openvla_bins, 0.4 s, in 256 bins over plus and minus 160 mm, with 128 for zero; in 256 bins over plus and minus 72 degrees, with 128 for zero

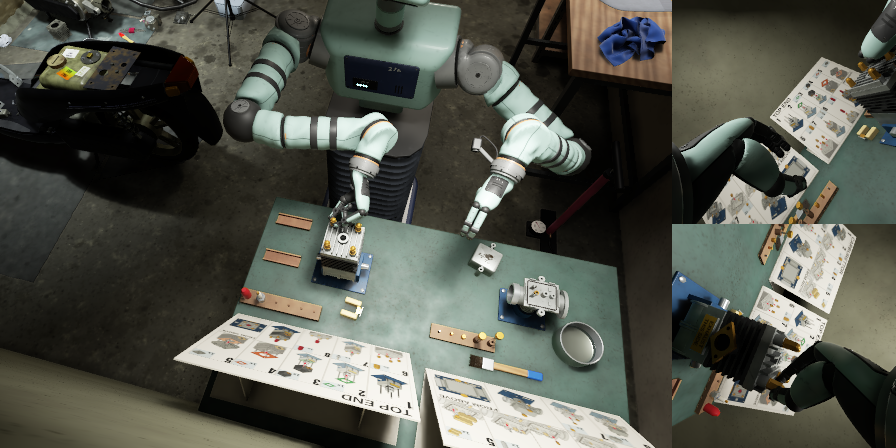R -2 -8 870, -76 57 33, 42 80 -42, 0, tips 11 30 104, 13 48 105, 5 38 53. L 272 5 815, -22 75 63, 46 -49 74, 37, tips 12 -14 105, 17 -64 105, 4 -64 106. Base. Camera 969, -1 -46 -89

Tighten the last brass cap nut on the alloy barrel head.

129 129 128 128 140 152 0 128 128 128 128 128 128 128 128 128 128 128 128 128 128 128 117 128 128 128 128 128 128 128 128 128 128 128 128
